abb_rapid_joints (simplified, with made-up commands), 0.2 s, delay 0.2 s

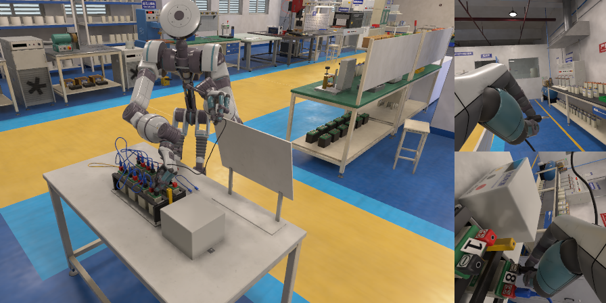R joints 78 -1 -54 61 4 -60 -4, 966 119 170, 49 -46 -74, 71 71 4, 0, tips 19 45 152, 24 71 155, 9 56 79. L joints 62 22 -11 105 -20 -74 63, 894 372 476, 76 13 -64, -40 -69 -61, 0, tips 21 -43 153, 24 -70 155, 9 -56 79. Torso joints 493. Base. Camera 2078 570 920, -89 -12 -44, -15 99 3
T_ROB_R: MoveAbsJ [78.2,-0.8,-54.5,60.7,3.6,-59.7,-4.4], v10, fine, tool0;
T_ROB_R: g_MoveTo 0.0;
T_ROB_R: Set_thumb [19.2,45.0,151.5];
T_ROB_R: Set_index [24.4,70.6,155.5];
T_ROB_R: Set_middle [8.6,55.8,79.1];
T_ROB_L: MoveAbsJ [62.1,21.8,-10.8,104.7,-20.0,-74.5,62.8], v10, fine, tool0;
T_ROB_L: g_MoveTo 0.0;
T_ROB_L: Set_thumb [21.2,-43.4,153.0];
T_ROB_L: Set_index [24.3,-70.3,155.1];
T_ROB_L: Set_middle [8.6,-55.6,78.9];
Set_torso [493.3];
Set_base [0.0,0.0,0.0];

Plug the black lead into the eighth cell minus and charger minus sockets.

T_ROB_R: MoveAbsJ [78.5,-0.9,-54.4,60.7,4.2,-60.4,-5.0], v10, fine, tool0;
T_ROB_R: g_MoveTo 0.2;
T_ROB_R: Set_thumb [18.4,44.8,151.6];
T_ROB_R: Set_index [24.1,71.5,155.4];
T_ROB_L: MoveAbsJ [62.2,21.8,-10.7,104.7,-20.0,-74.5,62.7], v10, fine, tool0;
T_ROB_L: Set_thumb [23.0,-56.3,149.1];
T_ROB_L: Set_index [26.3,-57.6,150.9];
T_ROB_L: Set_middle [8.6,-55.7,78.9];
